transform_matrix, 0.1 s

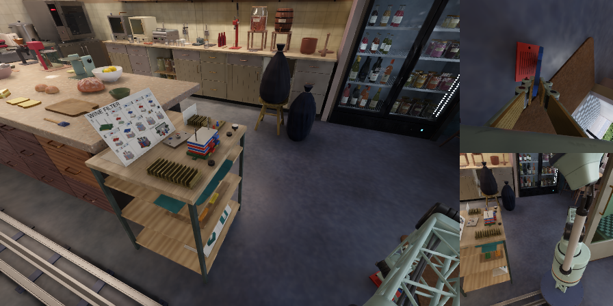R 234 -885 145, -4 -57 -82, 8 -82 56, 13. Base. Head -16 37. Camera 64 185 1465, 77 -23 -60, -28 -96 0
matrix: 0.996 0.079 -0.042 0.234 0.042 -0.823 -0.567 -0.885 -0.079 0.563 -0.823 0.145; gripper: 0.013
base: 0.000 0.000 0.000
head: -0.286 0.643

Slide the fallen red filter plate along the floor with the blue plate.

matrix: 0.997 0.029 -0.076 0.230 -0.017 -0.843 -0.537 -0.855 -0.079 0.537 -0.840 0.145; gripper: 0.000
head: -0.284 0.643
